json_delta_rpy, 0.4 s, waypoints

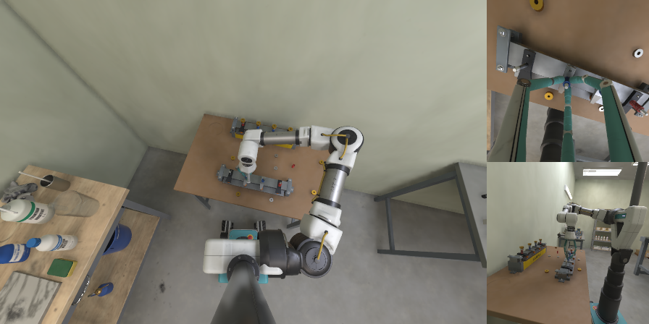R 399 -17 80, 0 0 -100, -37 -93 0, 12, tips 0 -14 199, 9 5 199, -11 7 199. Base. Camera 59 -5 1029, 41 1 -91, 2 -100 0

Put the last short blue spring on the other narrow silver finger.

{"arm": {"position": {"x": 4.1, "y": -13.8, "z": 25.2}, "grip": 0.14, "thumb": {"thumb_x": 0.0, "thumb_y": -6.9, "thumb_z": -0.2}, "index": {"index_x": 7.0, "index_y": 4.6, "index_z": 0.0}, "middle": {"middle_x": -5.9, "middle_y": 3.8, "middle_z": -0.1}}, "base": {"forward": 0.0, "left": 0.1, "turn_left": 0.0}}
